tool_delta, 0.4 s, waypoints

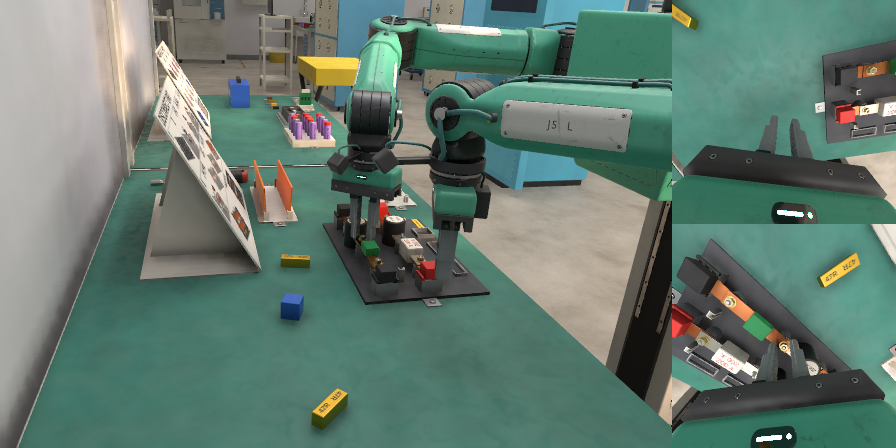R 64 377 900, 0 100 0, -91 0 41, 18. L 158 325 667, 0 100 0, 14 0 99, 18. Base. Camera 1229, 2 38 93, 100 -4 0

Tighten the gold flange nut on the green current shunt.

R501500500500500498482 L500500500 B500500500
